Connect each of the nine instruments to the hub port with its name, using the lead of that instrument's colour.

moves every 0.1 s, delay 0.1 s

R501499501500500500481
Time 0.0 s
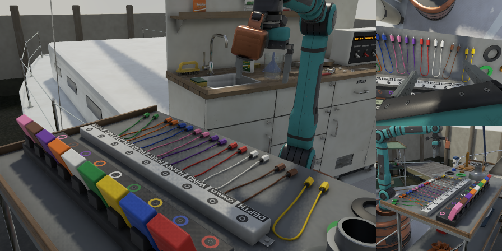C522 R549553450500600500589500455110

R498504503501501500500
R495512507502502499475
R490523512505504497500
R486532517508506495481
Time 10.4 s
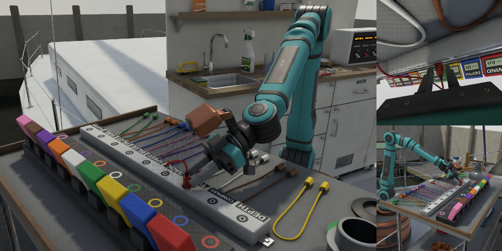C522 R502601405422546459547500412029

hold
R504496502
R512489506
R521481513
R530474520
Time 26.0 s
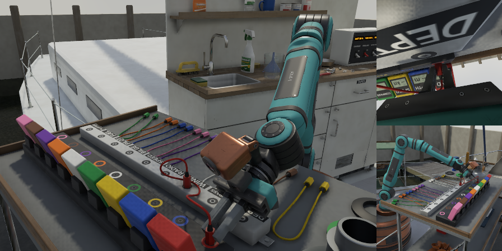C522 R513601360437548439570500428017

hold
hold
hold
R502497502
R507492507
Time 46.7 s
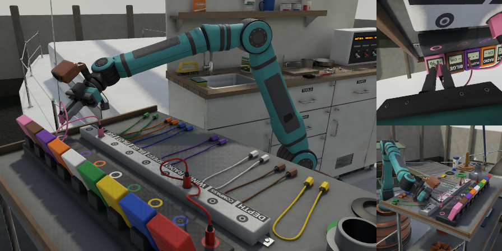C522 R402592478456547423587500450016

hold
R501501500
hold
hold
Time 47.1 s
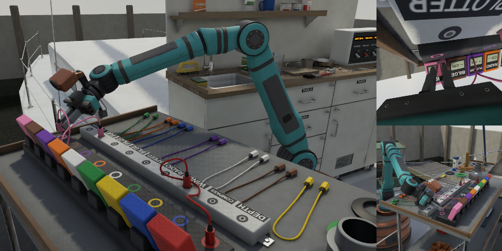C522 R401597476456547423587500450016

hold
R501499500
R502502500499501501500
R502506499
R502508499
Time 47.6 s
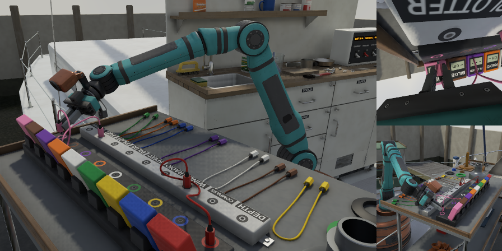C522 R401598476456547423587500450016

R501509499499500501500
R501510500
R501511500
R500514499
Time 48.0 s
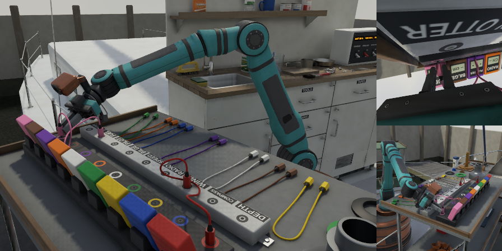C522 R401600475455545423586500450016

R500515498
R500514498
hold
R500504500
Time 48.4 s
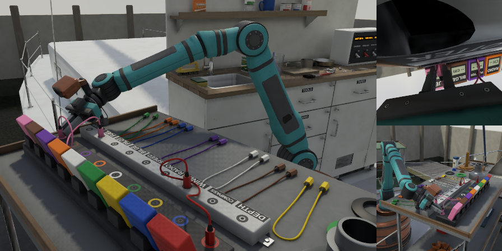C522 R401602475454543422586500450016

R501498501
R501497501
hold
hold
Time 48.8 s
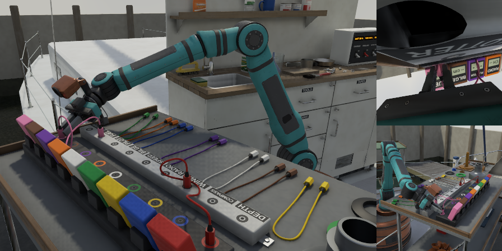C522 R401602475455545423587500450016

hold
R501497500501500500512
hold
hold
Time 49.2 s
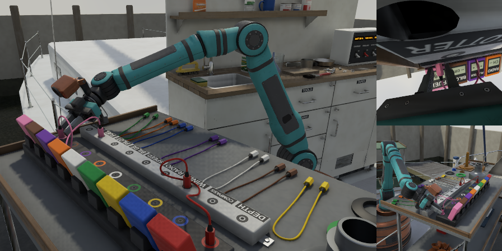C522 R401602475455546423587500450028

hold
R504494505
R508488512
R514478523
R520469532
